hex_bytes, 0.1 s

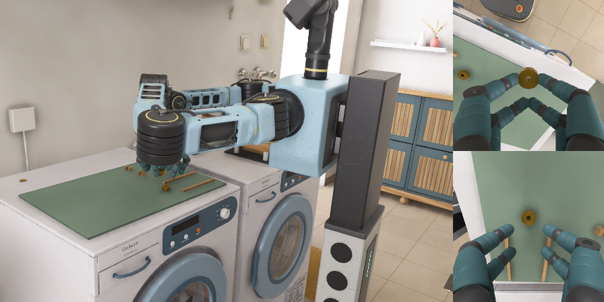R -147 496 1322, 1 100 0, -79 1 61, 37, tips 18 -27 131, 19 26 131, -19 26 131, -19 -26 131. L -173 421 1123, 0 100 -1, -24 -1 -97, 20, tips 18 18 130, 19 -18 130, -19 -6 126, -19 6 126. Base. Camera 1420, 2 30 95, 100 -6 0

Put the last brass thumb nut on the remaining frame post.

7FD7FF883800800800AC3800800800800800800800800800800800800800800800800800800F3E800800800800800800800800800800800800800800800
